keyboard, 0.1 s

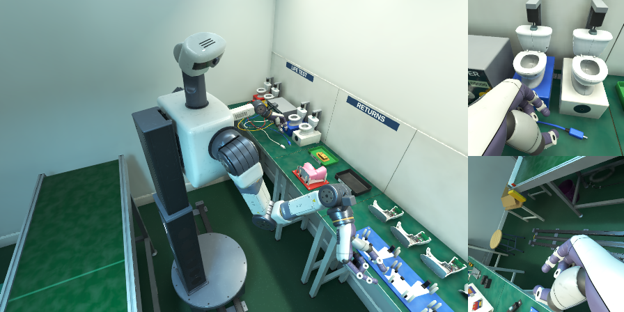R 359 643 303, 73 28 -62, -67 45 -58, 12, tips 15 28 124, 15 66 125, 6 43 74, -10 41 66, -22 39 59. L 291 825 1268, 41 81 -42, -68 -4 -74, 12, tips 15 -28 124, 15 -66 125, 6 -43 74, -10 -40 66, -21 -39 59. Base. Camera 894, -1 63 78, 100 2 0

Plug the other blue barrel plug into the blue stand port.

L> d3 f4 s4 e2 x1
